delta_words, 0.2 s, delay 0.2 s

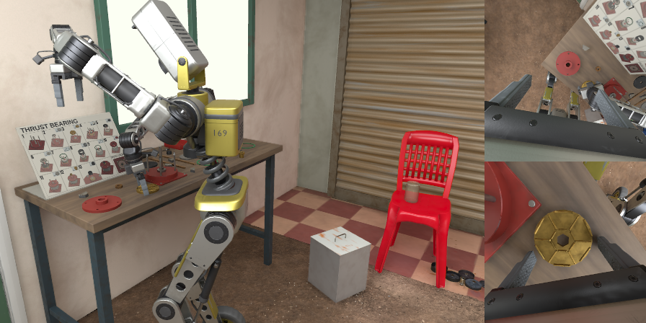R -404 577 1449, 17 98 8, 43 0 -90, 106. L -576 196 1283, 0 100 0, 11 0 99, 110. Base. Camera 591, 0 31 95, 100 0 0

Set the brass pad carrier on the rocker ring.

R down 1 tipaway 0 close 28 L right 0 B500500500
